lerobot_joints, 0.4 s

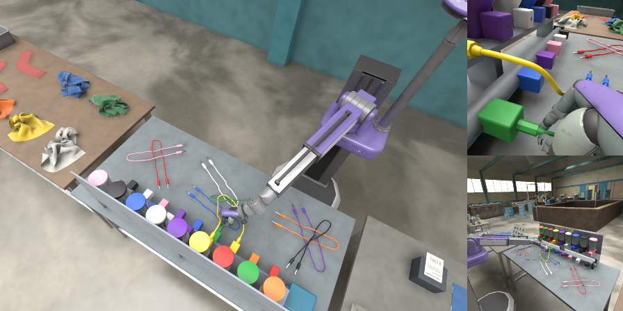R joints 16 74 237 -43 -42 109, 832 -304 49, 53 0 -84, 1 -100 1, 0, tips 10 43 119, 17 55 121, 7 33 70, -8 28 65, -17 31 56. Torso joints 704. Base. Camera 1205 -94 1309, -50 -25 -83, -52 85 6
{"j1.pos": 16.1, "j2.pos": 74.3, "j3.pos": 237.2, "j4.pos": -43.2, "j5.pos": -42.1, "j6.pos": 108.9, "grip.pos": 0, "thumb_x.pos": 9.5, "thumb_y.pos": 42.8, "thumb_z.pos": 119.3, "index_x.pos": 16.8, "index_y.pos": 54.7, "index_z.pos": 120.7, "middle_x.pos": 6.7, "middle_y.pos": 32.7, "middle_z.pos": 69.9, "ring_x.pos": -8.0, "ring_y.pos": 28.5, "ring_z.pos": 64.9, "little_x.pos": -16.7, "little_y.pos": 30.7, "little_z.pos": 56.4, "t1.pos": 703.7, "forward.pos": 0.0, "left.pos": 0.0, "turn_left.pos": 0.0}

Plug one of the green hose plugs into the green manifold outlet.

{"j1.pos": 15.8, "j2.pos": 74.6, "j3.pos": 240.7, "j4.pos": -43.0, "j5.pos": -41.8, "j6.pos": 108.5, "grip.pos": 0, "thumb_x.pos": 18.0, "thumb_y.pos": 61.8, "thumb_z.pos": 108.8, "index_x.pos": 22.3, "index_y.pos": 27.7, "index_z.pos": 106.7, "middle_x.pos": 6.7, "middle_y.pos": 32.7, "middle_z.pos": 72.9, "ring_x.pos": -8.1, "ring_y.pos": 28.5, "ring_z.pos": 65.6, "little_x.pos": -16.7, "little_y.pos": 31.2, "little_z.pos": 58.9, "t1.pos": 704.0, "forward.pos": 0.0, "left.pos": 0.0, "turn_left.pos": 0.0}
